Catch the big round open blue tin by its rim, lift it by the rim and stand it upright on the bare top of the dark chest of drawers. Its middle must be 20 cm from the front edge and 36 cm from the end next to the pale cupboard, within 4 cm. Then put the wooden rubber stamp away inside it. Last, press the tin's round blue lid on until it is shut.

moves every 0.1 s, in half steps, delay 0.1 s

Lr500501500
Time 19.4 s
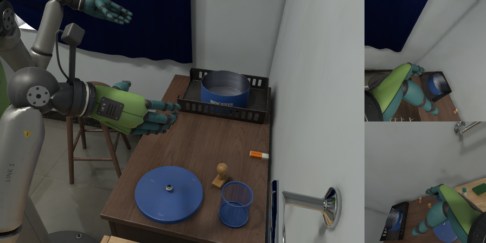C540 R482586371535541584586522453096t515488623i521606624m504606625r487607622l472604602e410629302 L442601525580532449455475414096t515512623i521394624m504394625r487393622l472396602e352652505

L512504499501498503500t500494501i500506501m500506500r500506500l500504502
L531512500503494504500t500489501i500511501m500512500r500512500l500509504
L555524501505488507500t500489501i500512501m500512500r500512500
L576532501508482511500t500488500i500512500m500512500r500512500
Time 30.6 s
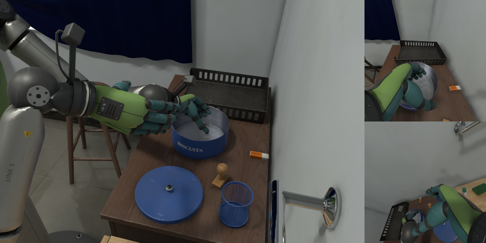C540 R482586371535541584586522453096t515488623i521606624m504606625r487607622l472604602e410629302 L518646419566575489488496401079t515500624i521406625m504406625r487406621l473408608e425637450

L511506403504506502500e541444463
L510504420502506501500e532450463
L508502441502504501500e525458472
L506502462e518468482
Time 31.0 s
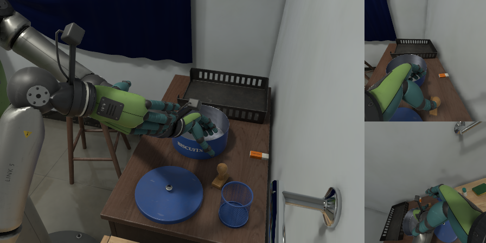C540 R482586371535541584586522453096t515488623i521606624m504606625r487607622l472604602e410629302 L521647399565575489484500401079t515500624i521406625m504406625r487406621l473408608e432626442

L502502483
L500500496500502500500
L500500500
hold
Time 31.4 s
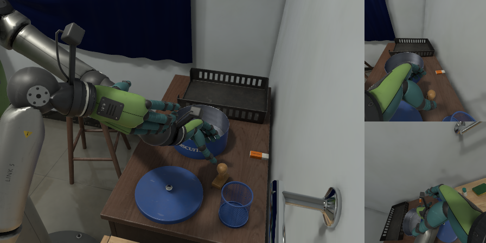C540 R482586371535541584586522453096t515488623i521606624m504606625r487607622l472604602e410629302 L521647396565575489484500401079t515500624i521406625m504406625r487406621l473408608e433624441

hold
hold
L507516499t500496500i500502500m500503500r500504500l500504501e505494503
L514536498t500491500i500508500m500508500r500509500l500509501e509486500
L521552497t500487500i500512500m500512500r500513500l499512501e510482494
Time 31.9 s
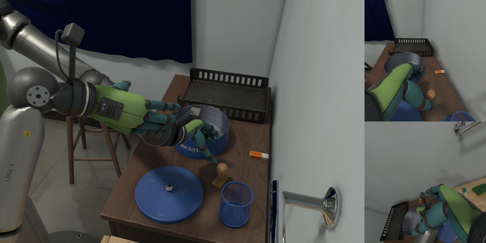C540 R482586371535541584586522453096t515488623i521606624m504606625r487607622l472604602e410629302 L522650396565575489483500401076t515498624i521407625m504408625r487408621l473411609e434623441

L522560496t500488500i500512500m500512500r500513500e509478487
L522558496t500489500i500512500m500512500r500512500l499503499e510476480
L521552497t500497500i500502500m500501500r500504500e506476476
L517540497t501483498i500508499m500504499r500504500l500502500e503482477
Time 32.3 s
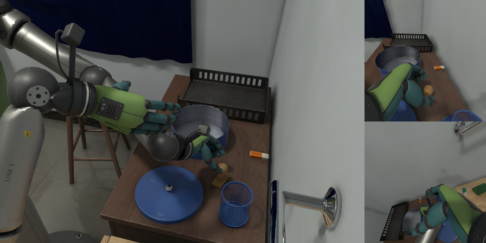C540 R482586371535541584586522453096t515488623i521606624m504606625r487607622l472604602e410629302 L527662395565575490484500401047t515484624i521422626m504423625r487423621l472421609e436618437

L512528499t500499500i500504500m500504500l500503500e499488479
L505512498i500502500m500502500
Lt500488498i500508499m500505499
Lt499500500i500501500m500501500
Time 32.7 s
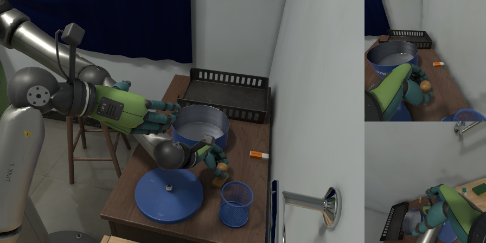C540 R482586371535541584586522453096t515488623i521606624m504606625r487607622l472604602e410629302 L529667394565575489483500401040t515480624i521426625m504425625r487426621l472424609e436616434

hold
Li500496501
Lt500498500i500504500m500504500r500505500l500505500
Lm500505500
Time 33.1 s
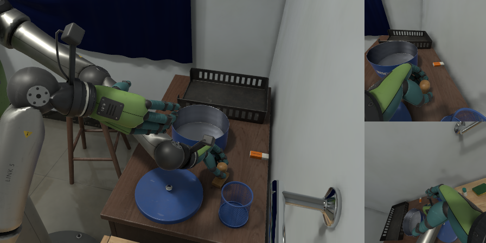C540 R482586371535541584586522453096t515488623i521606624m504606625r487607622l472604602e410629302 L529667395565575489483500401037t514479624i521427626m504427625r487426621l472424609e436616434

Li500506500m500505500l500505500
Lt500497500i500505500m500505500r500505500l501505500
Lt500497500i500505500m500505500l501505500
Li500506500m500505500r500504500l500505500
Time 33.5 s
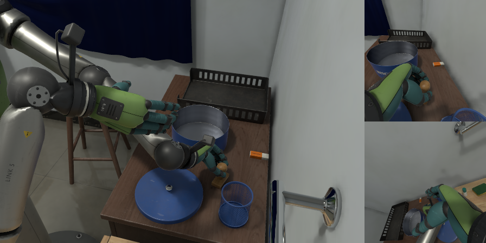C540 R482586371535541584586522453096t515488623i521606624m504606625r487607622l472604602e410629302 L529667395565575489483500401025t515474624i521434626m504433625r487432621l472431609e436616434

Lt500502500i500501500m500502500r500504500l500505500
Lt501495499i500503499r500506500l500505500
Lt501487497i500505498m500501499
Lt502482495i499508497m500503498
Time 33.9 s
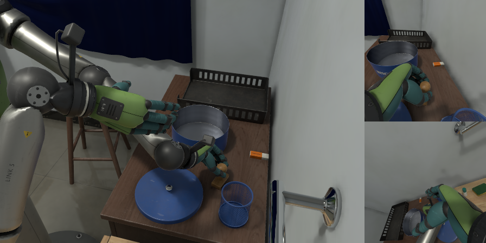C540 R482586371535541584586522453096t515488623i521606624m504606625r487607622l472604602e410629302 L529667395565575489483500401023t515474624i521437625m504435626r487438621l473437609e436616434

Lt501484496m500504498
Li499510497m500506498r500501500l500501500
hold
hold
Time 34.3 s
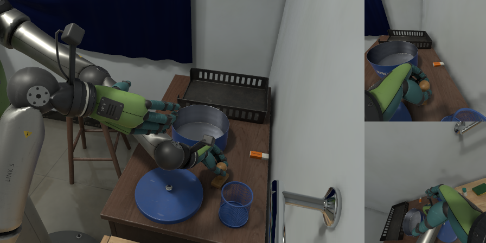C540 R482586371535541584586522453096t515488623i521606624m504606625r487607622l472604602e410629302 L529667395565575489483500401020t515470623i521437625m504435625r487440621l473439609e436616434

Lr500501500
L501490503
L499468506e513490527
L499442511500502500500t501489497m500505499r500501500l500502500e521484542
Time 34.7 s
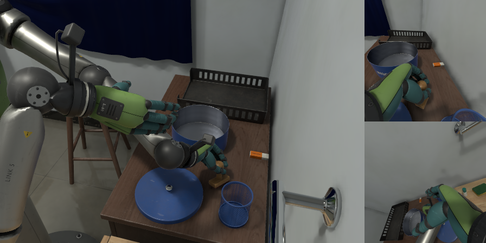C540 R482586371535541584586522453096t515488623i521606624m504606625r487607622l472604602e410629302 L529664395565575489483500401002t516460621i520445623m504440624r487441621l473439609e437616437

L497418514499504502500t501495499i500503500r500502500l500503500e523480552
L496406525499504502500m500502500r500502500e523478561
L495420531500504500500t499508504i501497503m500501502r500503500l500504500
L498458521t499506504i501499502m500502502r500505500l500505500
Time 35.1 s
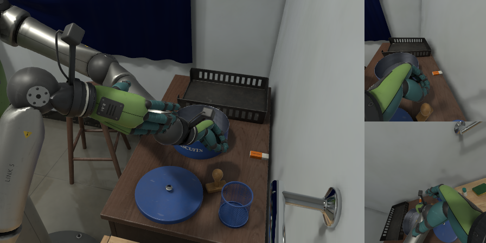C540 R482586371535541584586522453096t515488623i521606624m504606625r487607622l472604602e410629302 L528646400564576487480500402000t516458621i521445624m504442624r487444621l472442609e442612449

Lt499504503i500501501m500503501l500505500
Lt500498501i500505500m500505500r500504500
L500500500t500495500i500505500m500505500
L498500499500502500500t500506500i500492500m500493500r500491500l500490500
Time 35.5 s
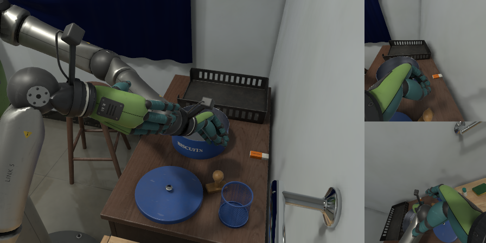C540 R482586371535541584586522453096t515488623i521606624m504606625r487607622l472604602e410629302 L528645401564576487480500402000t515461624i521448626m504446625r487449621l472447609e442611450

L496502495500506500500t500513500i500483501m500487500r500485500l500485500
L494506495500510500500t500519500i500480500m500482500r500481500l500480500
L494508495500512500500t500519500i500481500m500482500r500482500l500485501
L494506495500510500500t500515500i500487499m500485500l500485500
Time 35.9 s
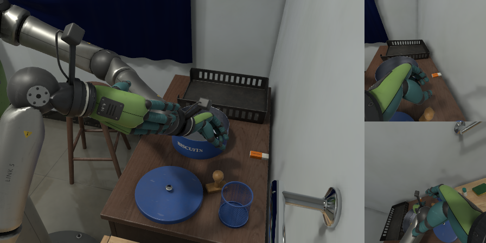C540 R482586371535541584586522453096t515488623i521606624m504606625r487607622l472604602e410629302 L527646400563576483474500403035t515478625i521428626m504429625r487429622l472427610e442613453

L494504495500510500500r500490500l500490499
L494506495500510500500t500504500
L494506495500510500500
L495506493500510500500
